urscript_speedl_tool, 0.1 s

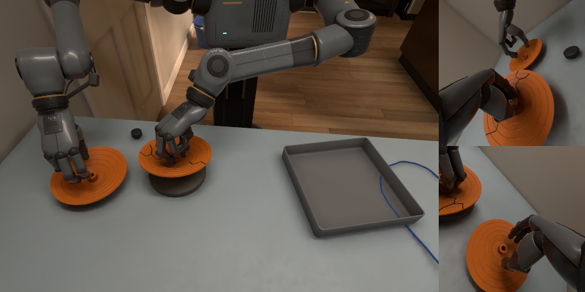R -311 463 374, 1 100 1, 26 1 -97, 45, tips 17 16 123, 26 78 125, 6 77 124, -13 40 67. L -101 458 403, -2 98 -22, 80 14 58, 15, tips 17 -30 124, 25 -62 125, 6 -60 124, -14 -43 56. Base. Camera 517, 0 73 69, 100 0 0

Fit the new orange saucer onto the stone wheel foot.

speedl(in_tool([0.000, 0.000, 0.000, 0.00, 0.00, 0.00]), a=5) # right
rq_move(136) # right
set_thumb([0.000, 0.000, 0.000]) # right
set_index([0.000, 0.000, 0.000]) # right
set_middle([0.000, 0.000, 0.000]) # right
set_ring([0.000, 0.000, 0.000]) # right
speedl(in_tool([-0.002, 0.000, -0.011, 0.00, 0.00, 0.00]), a=5) # left
rq_move(255) # left
set_thumb([0.000, 0.000, 0.000]) # left
set_index([0.000, 0.000, 0.000]) # left
set_middle([0.000, 0.000, 0.000]) # left
set_ring([0.000, 0.000, 0.000]) # left
set_base([0.000, 0.000, 0.00])
